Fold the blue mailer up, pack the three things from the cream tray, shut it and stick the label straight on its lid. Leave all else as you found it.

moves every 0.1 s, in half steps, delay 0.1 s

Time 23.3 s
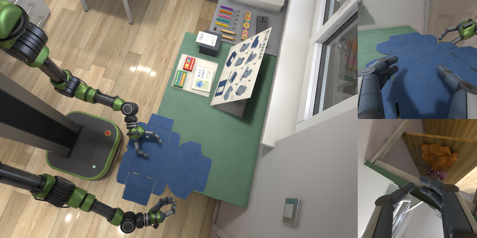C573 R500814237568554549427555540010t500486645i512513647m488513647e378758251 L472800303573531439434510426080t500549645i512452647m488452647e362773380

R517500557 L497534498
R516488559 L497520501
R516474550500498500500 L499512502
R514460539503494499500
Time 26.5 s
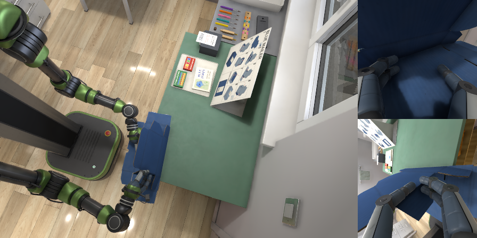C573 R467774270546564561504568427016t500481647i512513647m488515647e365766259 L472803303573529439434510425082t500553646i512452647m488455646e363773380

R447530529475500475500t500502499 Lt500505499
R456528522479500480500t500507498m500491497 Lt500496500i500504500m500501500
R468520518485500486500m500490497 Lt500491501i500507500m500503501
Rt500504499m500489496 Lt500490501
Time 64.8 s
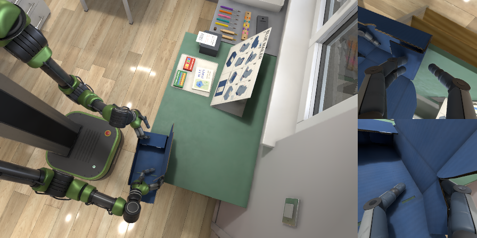C573 R480801271567547557574464443048t500467645i512532647m488531646e375761258 L466789323539586468512530595044t500532646i512472646m488469647e379771369

L512532484520520505500t500487497i500508499m500510498
L511536490517512506500t500487496i500509498m500510498
Rm500500501 L508538495517506506500t500495498i500504499m500505499
L507540497516502505500t500505502i500498501m500497501
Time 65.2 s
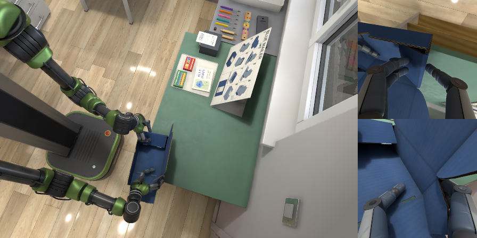C573 R480801271567547557574464443048t500467645i512532647m488531646e375761258 L467792320534590472521522595030t500523644i512476646m488477645e381771367

L505542496516500505500t500507503
L504540498514500504500t500506503i500496502
L503534502513500506500t500502501
L504526505510500503500
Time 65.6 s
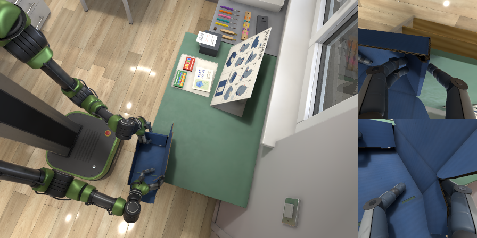C573 R480801271567547557574464443048t500467645i512532647m488532647e375761258 L468798320531593479521515597037t500528646i512473646m488475646e383770365

Rt500475501 L503518507t500494499m500503500
L504510509i500501500m500504501
L504506509500500500500t500494500
L503502511t500495500m500499500
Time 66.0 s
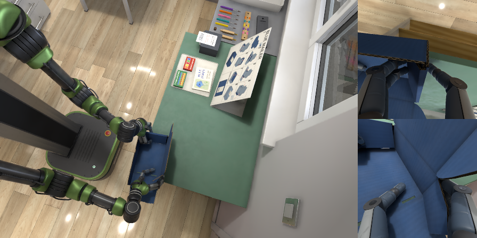C573 R480801271567547557574464443048t500467646i512532647m488532647e375761258 L468801321530594483521511597033t500524645i512472647m488476647e383770365

L503502511497500501500t500495500
Rm500500499 L503500511t500495500
L504500512497500501500t500495500
L503498511t500495500
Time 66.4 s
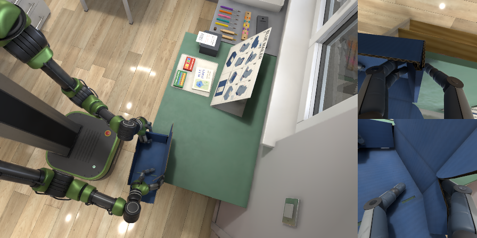C573 R480801271567547557574464443048t500467646i512532647m488532647e375761258 L468801322530594482521512597030t500519645i512470647m488474647e383770365

Rm500501500 L504496509t500495500m500501500
L502494508t500495500i500502499
L503492507t500495500
Lt500495500
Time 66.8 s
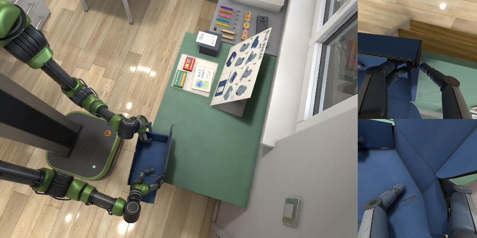C573 R480801271567547557574465443049t500467646i512532647m488532646e375761258 L468800323530594481521513597025t500513646i512469648m488472647e382770366

Lt500495500i500502499
Lt500495497i500506498m500506498
Rt500475500m500500501 Lt500486492i500515496m500515496
Lt500478486i500523493m500523492
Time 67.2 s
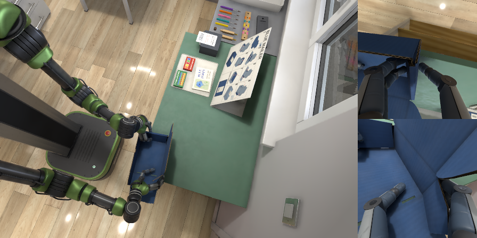C573 R480801271567547557574465443049t500467646i512532647m488532646e375761258 L468799324530594481521513597021t500509645i512470647m488472647e382770366

Lt500477486i500522494m500522493
Rm500499500 Lt500477487i500515496m500518494
hold
Lt500477487
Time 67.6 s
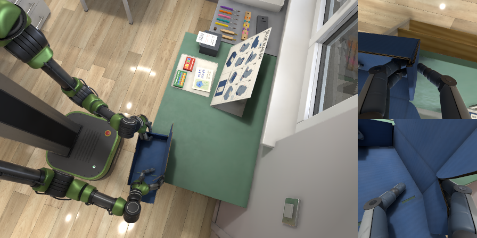C573 R480801271567547557574465443049t500467646i512532647m488533647e375761258 L468800324529594482521512597004t500504643i512483644m488483645e382770366

Rm500499500 Lt500478487m500515495
Li500510497
hold
Rm500499499 Lm500515494
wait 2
Rt500472499i500503500m500503500 Lt500481489i500508497m500513495
R497534505t500471499 L501498494t500486493i500504499m500509497
R496526502i500502500m500504500 L501500494t500489495i500501500m500506498
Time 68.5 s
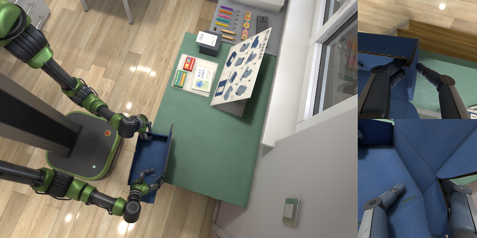C573 R480801271567547557574464443050t500466645i512534647m488533646e375761258 L468800325529594482521512597004t500504643i512483644m488483645e382770366

R495518497t500471499 L501502494t500491496i500499501m500504499
R488508481t500471499m500501500 L501504494t500492497i500498501m500503499
R479498461t500490501i500496500m500496500 Lt500493497i500497500m500502499
R464490440495500501500t500501500i500495500 L500504493t500495498i500498500
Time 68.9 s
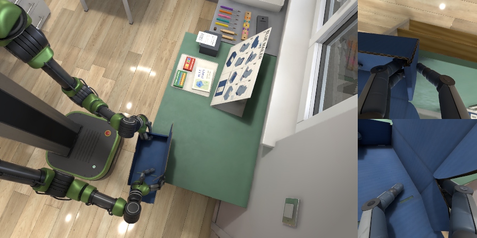C573 R480800269567548556574464442059t500458646i512534647m488535646e375761258 L469800325529594482521513597006t500504644i512480646m488482645e382771366

R451482426496502502500t500503499i500495500m500496500 Li500501500m500502500
R441462431499512502500t500504499i500499500m500496500 Lt500496499
R431442451503524502500t500505500i500501500m500496501
R422426485509534505500t500505500m500496500 Lt500497499i500501500m500504499
